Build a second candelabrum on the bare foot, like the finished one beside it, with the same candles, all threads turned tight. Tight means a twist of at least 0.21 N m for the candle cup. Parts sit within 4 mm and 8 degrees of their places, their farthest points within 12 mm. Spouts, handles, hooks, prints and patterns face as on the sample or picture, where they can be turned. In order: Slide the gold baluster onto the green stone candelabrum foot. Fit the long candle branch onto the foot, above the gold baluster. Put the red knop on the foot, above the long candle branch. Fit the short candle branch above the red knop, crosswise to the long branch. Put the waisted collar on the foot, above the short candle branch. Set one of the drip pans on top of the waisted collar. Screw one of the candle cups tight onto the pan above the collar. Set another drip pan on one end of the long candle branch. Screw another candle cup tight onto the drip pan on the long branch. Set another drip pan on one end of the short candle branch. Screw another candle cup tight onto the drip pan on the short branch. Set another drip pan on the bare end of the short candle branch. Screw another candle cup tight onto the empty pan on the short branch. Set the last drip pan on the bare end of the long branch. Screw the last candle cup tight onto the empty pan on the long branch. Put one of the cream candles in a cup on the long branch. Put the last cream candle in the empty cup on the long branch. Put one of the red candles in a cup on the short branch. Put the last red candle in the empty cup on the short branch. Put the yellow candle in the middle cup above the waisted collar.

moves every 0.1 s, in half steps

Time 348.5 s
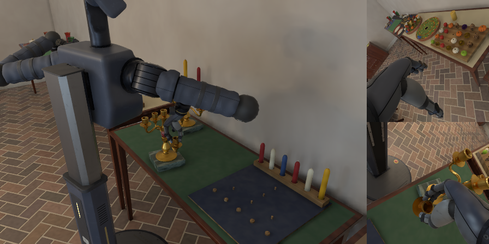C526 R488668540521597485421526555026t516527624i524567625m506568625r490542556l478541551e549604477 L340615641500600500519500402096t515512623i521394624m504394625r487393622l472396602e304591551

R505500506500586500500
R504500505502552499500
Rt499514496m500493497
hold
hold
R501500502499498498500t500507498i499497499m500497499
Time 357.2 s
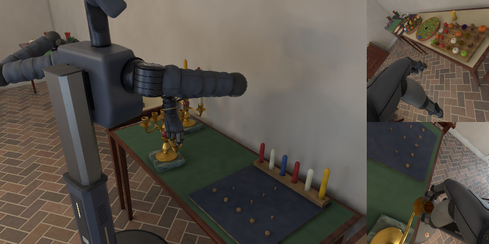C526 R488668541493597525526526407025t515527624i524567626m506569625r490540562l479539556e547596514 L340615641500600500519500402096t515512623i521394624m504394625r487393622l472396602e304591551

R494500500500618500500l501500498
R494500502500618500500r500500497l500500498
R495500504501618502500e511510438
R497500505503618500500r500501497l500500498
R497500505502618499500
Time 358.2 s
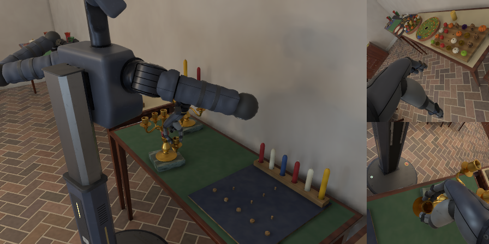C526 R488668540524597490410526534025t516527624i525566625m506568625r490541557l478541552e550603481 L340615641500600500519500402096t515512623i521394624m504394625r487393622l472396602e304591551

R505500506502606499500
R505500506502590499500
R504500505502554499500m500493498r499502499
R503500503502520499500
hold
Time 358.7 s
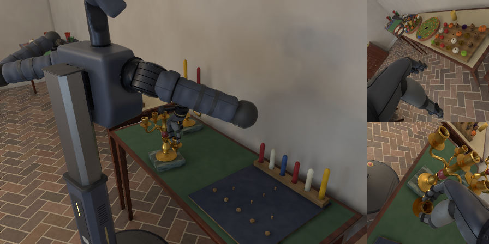C526 R487668541513597478449525582025t516526624i524566625m506567625r490543556l478542551e548606473 L340615641500600500519500402096t515512623i521394624m504394625r487393622l472396602e304591551

hold
R504500502499496498500t501511497i498493498m500495498
R504500502499494498500t500504499i499498499m500498499
R501500502499486498500t500499500i500501500m500501500
R503500500499472498500t499498500i500502500m500502500
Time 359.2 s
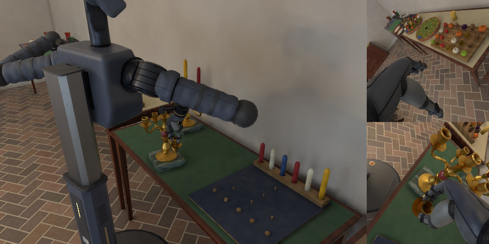C526 R488668541515597479444526578028t517524624i524567625m507568625r490543555l478542551e548606474 L340615641500600500519500402096t515512623i521394624m504394625r487393622l472396602e304591551

R502500499500436500500t499497500i500503500m500503500
R497500497500400500500t499498500
R496500495500384500500
R498500494500382500500
R500500494500382500500e506484569
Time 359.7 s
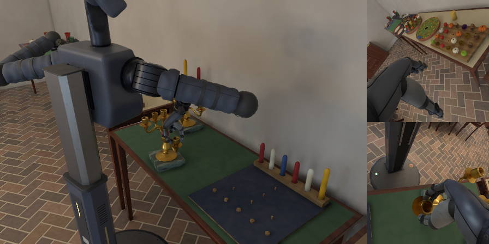C526 R488668541526597500403526501033t516522624i524570625m507570625r490543555l478542551e550602484 L340615641500600500519500402096t515512623i521394624m504394625r487393622l472396602e304591551

R502500496500382500500i500499500
R502500496500380500500
R502500496500380500500
R505500496500382500500t500501500
R506500498500382500500e490484566
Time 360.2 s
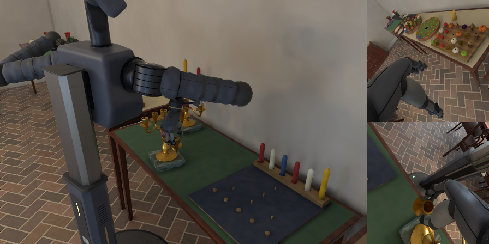C526 R488668540511597523456526414033t516523624i524570625m507571625r490543555l478542551e549600503 L340615641500600500519500402096t515512623i521394624m504394625r487393622l472396602e304591551

R504500499500382500500
R504500502500382500500
R504500502500382500500
R504500502500384500500
R504500502500390500500e491470536
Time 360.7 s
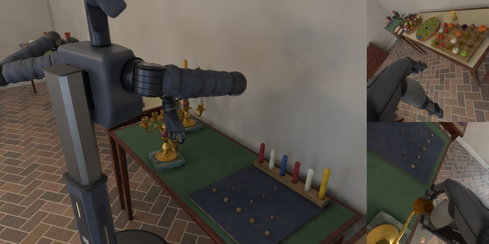C526 R488668541484596521557526422032t516523624i524570625m507571625r490543555l478542551e546594516 L340615641500600500519500402096t515512623i521394624m504394625r487393622l472396602e304591551

R503500503500404500500
R501500502500442500500i500501500
Rr500499502l500499501
R499500498500498500500t499500500r500498506l501498505
Rr500498504l500498504
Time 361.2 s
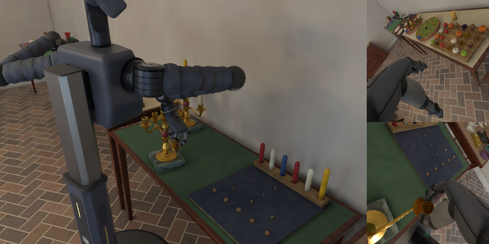C526 R488668541478596514581526447032t516523624i524570625m507571625r490542559l478540553e545590520 L340615641500600500519500402096t515512623i521394624m504394625r487393622l472396602e304591551

R500500500i499500500r500498506l501499506
Rr500499505
R500500500500502500500t500505500i499495500m500495500r500499505l501500504
R500500500500504500500i500495500r500500503
R500500500500508500500t500505500i500495500m500498500
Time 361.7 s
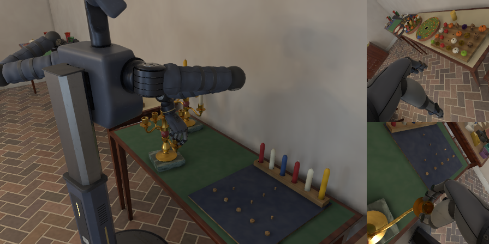C526 R488668541478597515579526445028t515525625i524568626m507569626r490540566l479539559e545590520 L340615641500600500519500402096t515512623i521394624m504394625r487393622l472396602e304591551

R500500500500516500500t500503499i500499499m500498499
R499500498500544500500t501509498i499497499m499496498r500500498l500500499
R497500497500582500500t502513496i499495498m499493497r500500497l500500497
R496500498500608500500t502510498i499495499m499494498l501500497
R496500498500616500500r500500497
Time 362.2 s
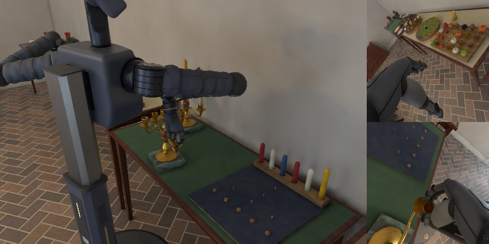C526 R488668541492597525529526408027t515527624i524568625m506569625r490540563l479539557e546595516 L340615641500600500519500402096t515512623i521394624m504394625r487393622l472396602e304591551

R494500500500618500500i499494499r500500497l501501498
R494500500500618500500l500500498e513516447
R494500502500618500500r500500497l500500498
R495500504501618502500t500509498l500500498
R497500505501618502500
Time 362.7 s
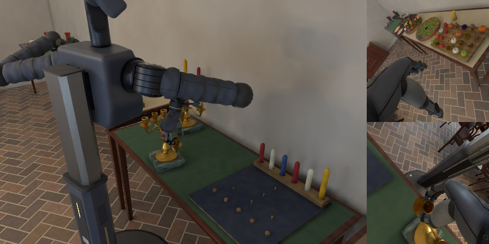C526 R488668540518597518431525433026t516527624i524568626m506568625r490540559l479540554e549600501 L340615641500600500519500402096t515512623i521394624m504394625r487393622l472396602e304591551

R498500507502618499500t500511497i499493498m500493498r500501498l500501498e507504434
R498500507502618499500t500512497i499492498r500501498
R499500508502618499500t500513497l500501498
R501500507500618500500m500493498r500501499
R504500507500618500500r500501499l500501499
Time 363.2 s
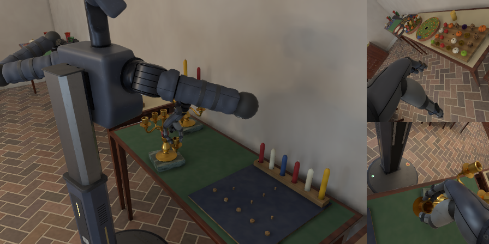C526 R488668540524597491409526531026t516527624i524568625m506568625r490541557l478541551e550602483 L340615641500600500519500402096t515512623i521394624m504394625r487393622l472396602e304591551

R504500507502616499500t499513496
R505500506502612499500
R505500506502586499500r499501499
R504500505502542499500
hold
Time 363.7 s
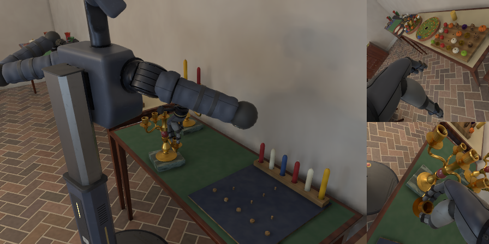C526 R488669541512597478452525584026t516526624i524567625m506567625r490542556l478542551e548607473 L340615641500600500519500402096t515512623i521394624m504394625r487393622l472396602e304591551

hold
R503498503499496498500t499511498i499495499m500496499
R503498503499494498500t500504500i500498500m500499500
R503500503499486498500t500499500i500501500m500501500
R501500502499472498500t500498500i500502500m500502500
R502500499499436498500i500503500m500503500e512478524
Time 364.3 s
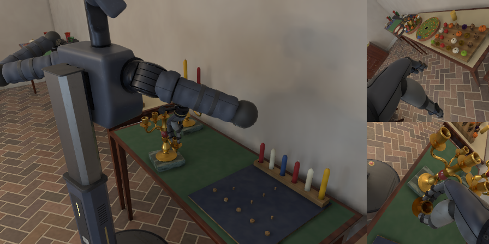C526 R488668541515597479444526578029t516524625i524568626m506568625r489542556l478542551e548606474 L340615641500600500519500402096t515512623i521394624m504394625r487393622l472396602e304591551

R499500496500400500500m500502500
R497500497500384500500
R496500495500382500500
R499500493500382500500
R500500494500380500500r500500501
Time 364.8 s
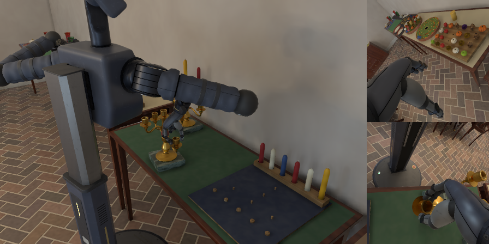C526 R488668541526597502404526494032t516524625i524571626m506570625r489542556l478542551e551601488 L340615641500600500519500402096t515512623i521394624m504394625r487393622l472396602e304591551

R502500496500380500500
R503500497500382500500e496488572
R505500496500382500500
R505500496500382500500
R504500499500382500500e489484562
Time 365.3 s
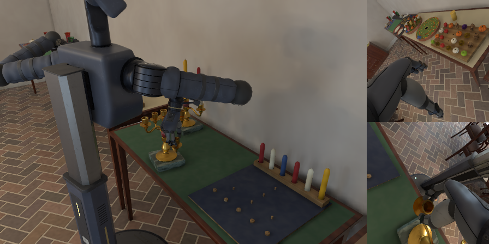C526 R488668540510597524463526411032t516524625i524571626m506571625r490542557l478542551e549599505 L340615641500600500519500402096t515512623i521394624m504394625r487393622l472396602e304591551

R506500500500382500500
R504500502500382500500
R504500502500386500500
R503500503500400500500
R501500502499420498500e495472531
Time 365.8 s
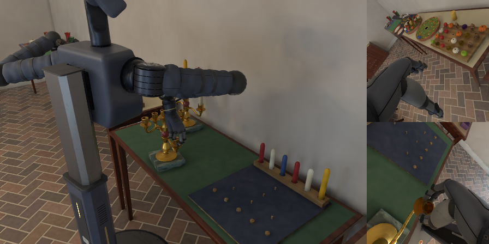C526 R488668541483596520559526424032t516524625i524571626m506571625r490542557l478542551e546593517 L340615641500600500519500402096t515512623i521394624m504394625r487393622l472396602e304591551

R500500500499454498500
R500500500l500500501
Rt499499500r500498504l501498503
Rl500499503
Rt499505500i499494500m500496500r500498508l501498508
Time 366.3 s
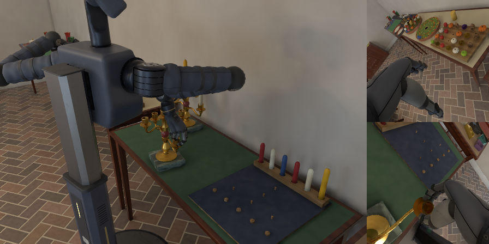C526 R488668541480597516574525437032t516523625i524571626m506570625r490541560l478540553e545591520 L340615641500600500519500402096t515512623i521394624m504394625r487393622l472396602e304591551

R500500500501502502500m500495500
R500500500501506502500t500506500i500494500m500495500
R500500500500512500500t500506499i500496499m500497499
R498500501500526500500t501518495i499491497m500492497r500501498l500500498
R497500500500562500500t503529489i498486495m499487494r500500497l501500497
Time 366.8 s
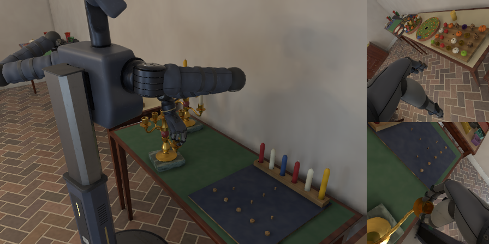C526 R488668541482597518566526430026t514526625i524566626m506568626r490540565l479539559e546592519 L340615641500600500519500402096t515512623i521394624m504394625r487393622l472396602e304591551

R496500498500598500500t504531488i497485495m499485494
R493500498500614500500t505531488i497483495m499483493r500500497l501501497
R494500500500618500500r500500497
R493500501501618502500l500500498
R494500502503618500500t503530488r500501497l500500498
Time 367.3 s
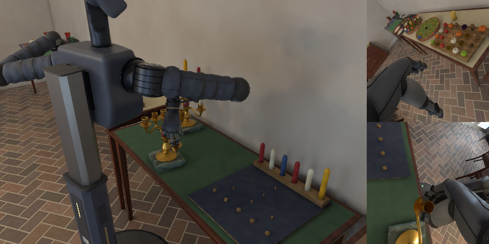C526 R488669540506597524475525406024t516528624i524566626m505568625r490540561l479540555e548598508 L340615641500600500519500402096t515512623i521394624m504394625r487393622l472396602e304591551

R495500504502618499500e511512436
R495500507502618499500r500501497l500501498
R497500508503618500500
R499500508503618500500e504504428
R499500511502618499500t507530488r500501499l500501498
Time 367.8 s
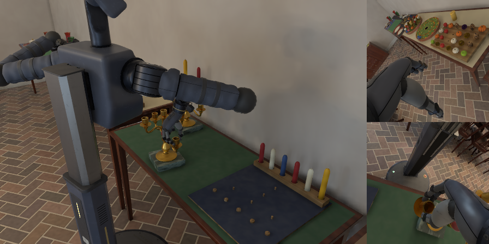C526 R488669540525597504406525479023t509529624i525564626m506569625r490541557l478541553e550601490 L340615641500600500519500402096t515512623i521394624m504394625r487393622l472396602e304591551

R500500513503618497500t511530488m500482493r500501499
R502498512503608497500t514530489
R505498512503590497500t518530489i496487495r500501499
R505498512503554497500t521530489m498481493
R506498510t524531488
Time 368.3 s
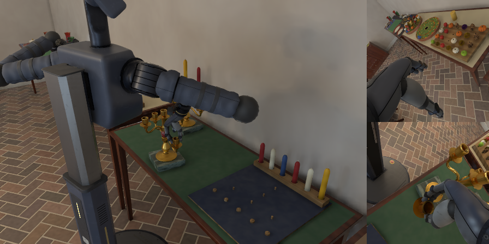C526 R487669541520597484421525556021t504530623i525564625m507567625r490542556l478542551e549604478 L339615641500600500519500402096t515512623i521394624m504394625r487393622l472396602e304591551

Rt523530488i496484494m498484493
R503498500503502497500
Rt523531487i496482493
hold
hold
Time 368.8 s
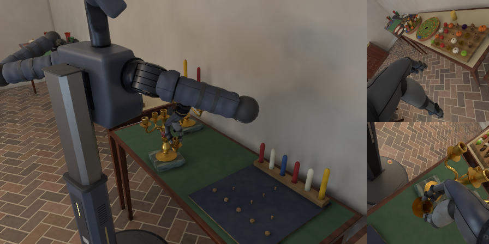C526 R488669541519597484422525557021t507530623i526565625m505566625r490543556l478542551e549603477 L340615641500600500519500402096t515512623i521394624m504394625r487393622l472396602e304591551

hold
Rt512516496i497490497m500492497
R500496500t499500500i499500500m501500500
Rt500498500i500501500m500502500
Rt500497500i499502500m500503500
Rt501496500i500503500m499504500
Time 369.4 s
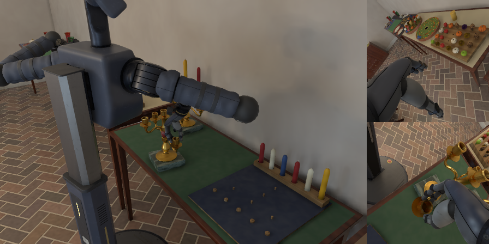C526 R488668541520597484422525557026t505528623i527568626m505568625r490543556l478542551e549603477 L340615641500600500519500402096t515512623i521394624m504394625r487393622l472396602e304591551

Rt504495500i499504500m500504500r500499502l500499501
Rt506496501i498503500m501501500r500497503
R500492500t506490501i498509500m501508500r500498506l501498505
R500482500t505490501i498508500m501508500r500499504l501499503
R510468502500508500500r500500503l501499503
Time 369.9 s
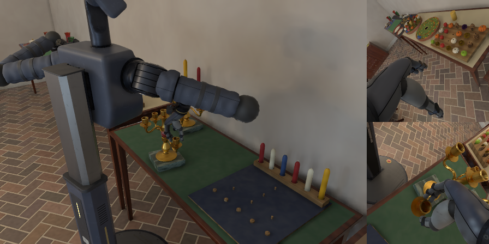C526 R488666541520597485422525558044t512517624i525577626m506576626r490540561l478540555e550603477 L340615641500600500519500402096t515512623i521394624m504394625r487393622l472396602e304591551

R524456506500518500500t502497500r500500502l500499504
R547452512501532504500r500500502
R568458515502548506500t501500500r500500502l500500504
R585464517502558506500r500500502
R594470515504562505500r500500502e490466442
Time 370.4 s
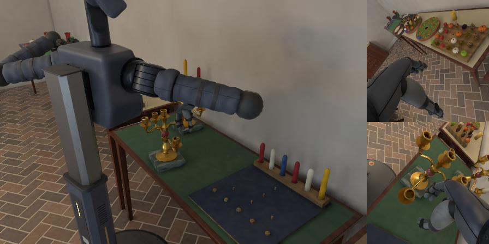C526 R502655544511597480446522581050t514514624i524579626m506579625r490540564l478539559e550595466 L340615641500600500519500402096t515512623i521394624m504394625r487393622l472396602e304591551

R597478512505562503500r500500502e489466444
R599484508505562503500
R603490501506564500500
R608498495506564498500
R612504486506562495500
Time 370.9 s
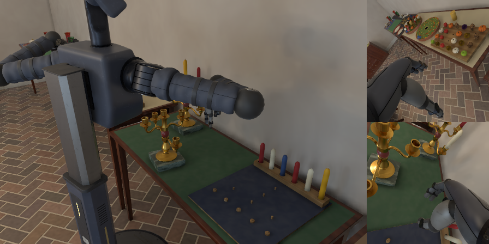C526 R529651546497599483501517599050t515514624i524579626m506579625r490540566l478539560e546588453 L340615641500600500519500402096t515512623i521394624m504394625r487393622l472396602e304591551

R615510481506562495500
R617514474505562493500
R619516470502560493500
R618516465501558492500
R616514464501558492500
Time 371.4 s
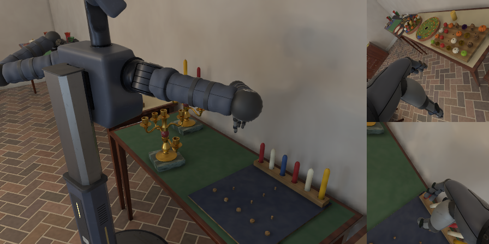C526 R561655540495599489555512582050t515514624i524579626m506579625r490540566l478539560e543586446 L340615641500600500519500402096t515512623i521394624m504394625r487393622l472396602e304591551

R617510461499558493500
R617506458500558494500
R614508455500560494500
R612512449500560494500e509504516
R606518446502562496500e511506522
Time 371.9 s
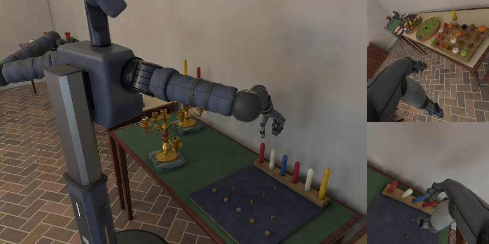C526 R592658528494600493591508540050t515514624i524579626m506579625r490540566l478539560e544587448 L340615641500600500519500402096t515512623i521394624m504394625r487393622l472396602e304591551

R604524443502562496500e512512527
R598536440502562496500
R594542438502564496500
R584550439503560497500
R574552442502556496500
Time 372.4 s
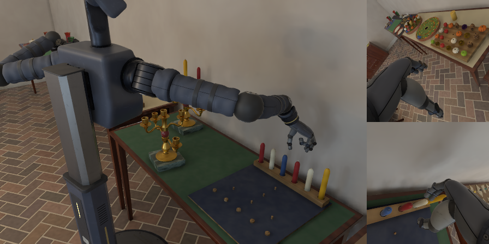C526 R619667512494600499598505483050t515514624i524579626m506579625r490540566l478539560e547593457 L340615641500600500519500402096t515512623i521394624m504394625r487393622l472396602e304591551

R559548452502546496500
R541542468500532497500
R524532482500520497500
R511524491499510498500
R505512496
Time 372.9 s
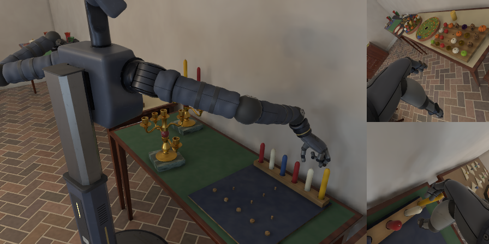C526 R629677504496600501590504457050t515514624i524579626m506579625r490540566l478539560e549599467 L340615641500600500519500402096t515512623i521394624m504394625r487393622l472396602e304591551

R503504500500500500500
hold
hold
R498510501t500503500i500497500m500497500
R498522501t500505500i500495500m500495500
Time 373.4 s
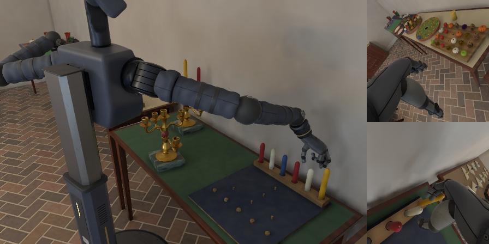C526 R630678504496600501590504457049t515515624i524579626m506579625r490540566l478539560e549600468 L340615641500600500519500402096t515512623i521394624m504394625r487393622l472396602e304591551

R500532500i500495500m500495500
R499536498t500505500i500494500m500495500
R500538500t500504500i500494500m500495500e500512518
R500536500t500504500i500494500m500495500
R498530501t500504500i500494500m500495500
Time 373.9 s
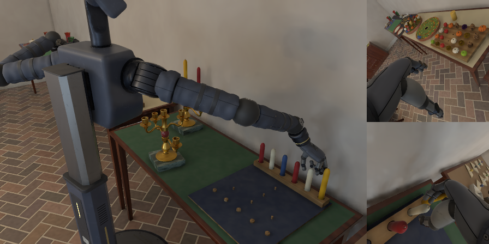C526 R630688504496600501590504457034t515521624i524570626m506571625r490540566l478539560e549604472 L340615641500600500519500402096t515512623i521394624m504394625r487393622l472396602e304591551

R499524498t500504500i500494500m500495500
R500516500t500504500i500494500m500495500
R500510500t500505500i500494500m500495500
R502504499t500505500i500494500m500495500
R500502500t500505500i500494500m500495500
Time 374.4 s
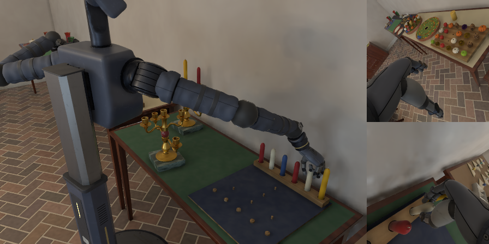C526 R630692504496600501590504457019t515528624i524561626m506563626r490540566l478539560e548606474 L340615641500600500519500402096t515512623i521394624m504394625r487393622l472396602e304591551

Rt500505500i500494500m500495500
Rt500501500i499497500m500499500
Rt501507498i499497498m500497498r500500499l501500499
Rt501513496i498495497m500495497r500500497l501500497
Rt502518495i498493497m500493497
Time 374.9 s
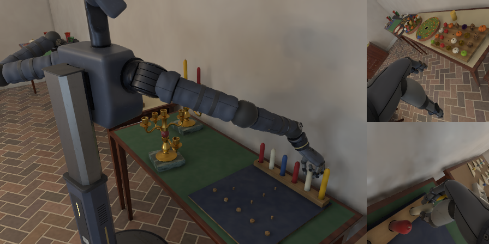C526 R629692504496600501590504457015t515530624i524558625m506561625r490540565l479539559e548606475 L340615641500600500519500402096t515512623i521394624m504394625r487393622l472396602e304591551

Rt501516495m500493497r500500497
R500494500t501516495i499492497m500492497r500500497l501500497
R500484500i499491497
R500470500r500500497
R500456500r500500497l500500498
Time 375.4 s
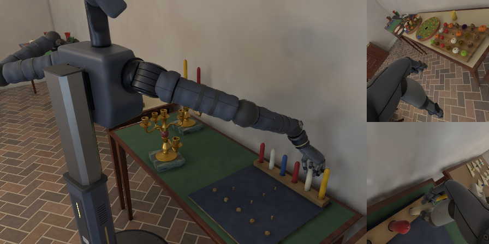C526 R630689504497600501590504457013t515531624i524557625m507561625r490540561l480539555e548605473 L340615641500600500519500402096t515512623i521394624m504394625r487393622l472396602e304591551

R496440501500496500500
R493424504500490500500i498492497m499491496r500501498l500500498
R485410507497480500500
R476396512496468501500
R467388517496458501500r499501499l500501499
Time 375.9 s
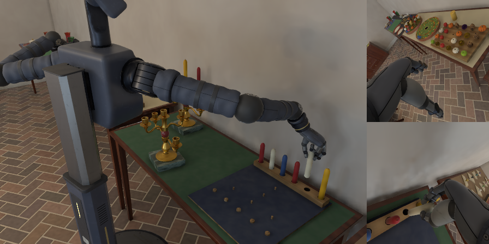C526 R626668506497600499596503471013t515531624i524557625m506561625r491541558l479539552e548594460 L340615641500600500519500402096t515512623i521394624m504394625r487393622l472396602e304591551

R460384521496452501500
R451388523494446500500
R445392525496442501500r500501499l500501499
R440404528496440501500
R434418530497438503500
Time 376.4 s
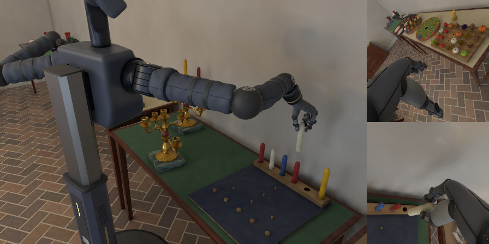C526 R613638512500600493598502520013t515531624i524557625m506561625r490542557l478541551e542583444 L340615641500600500519500402096t515512623i521394624m504394625r487393622l472396602e304591551

R425434532498436504500r500501499l500501500
R421450533500436506500
R415464536500436506500
R408476537500436506500
R402486536498436507500
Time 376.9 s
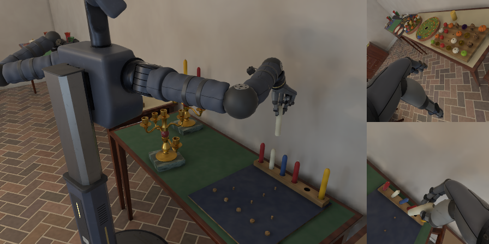C526 R591626520501600491570506572013t515531624i524557625m506561625r490543556l478542551e537578435 L340615641500600500519500402096t515512623i521394624m504394625r487393622l472396602e304591551

R401492537500436506500
R396496538501436507500
R392496537501436507500
R391494535502436506500
R391492535504436505500
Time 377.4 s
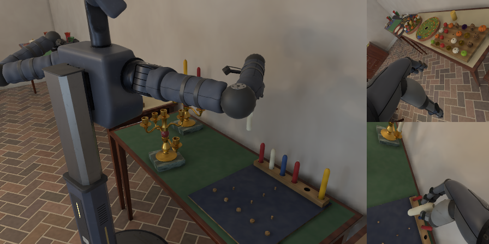C526 R562624529503600492517508598013t515531624i524557625m506561625r490543556l478542551e535577433 L340615641500600500519500402096t515512623i521394624m504394625r487393622l472396602e304591551

R389492534504436505500
R388494532504438505500
R388496529504438505500
R390500525502436506500
R393508523502436506500e528510539 Le499500498
